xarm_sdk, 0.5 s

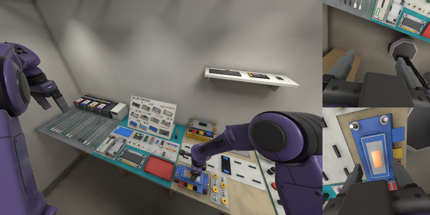R 442 -108 88, 0 -1 -100, -99 14 0, 67. L 416 569 468, 0 0 -100, 0 -100 0, 94. Base. Camera 135 19 764, 78 17 -60, 21 -98 0
right.set_servo_cartesian([441.8, -107.6, 88.5, -179.8, -0.3, -97.9])
right.set_gripper_position(602)
left.set_servo_cartesian([416.1, 568.8, 467.9, 180.0, 0.0, 0.0])
left.set_gripper_position(850)
base.move(0.0, 0.0, 0.0)

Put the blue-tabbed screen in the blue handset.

right.set_servo_cartesian([495.3, -204.1, 106.2, -179.9, -0.3, -60.3])
left.set_servo_cartesian([416.0, 568.5, 468.1, 180.0, -0.1, 0.0])
base.move(-0.1, 0.0, 0.0)
